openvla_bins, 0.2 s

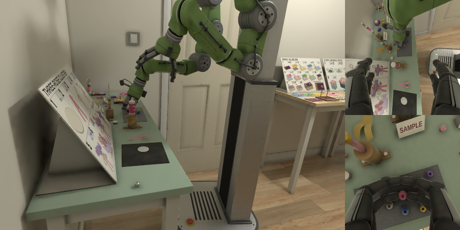R -232 -22 1120, -44 85 30, 1 -33 94, 0, tips 18 -8 131, 18 4 131, -18 15 130, -18 -15 130. L -66 -179 880, -44 61 65, 90 28 34, 126, tips 18 74 147, 18 -74 147, -18 -74 147, -18 74 147. Base. Camera 378, 4 -94 -33

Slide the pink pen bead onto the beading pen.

127 111 120 128 123 126 0 128 128 128 128 128 128 128 128 128 128 128 128 128 128 128 128 128 128 255 128 128 128 128 128 128 128 128 128 128 128 128 128 128 128
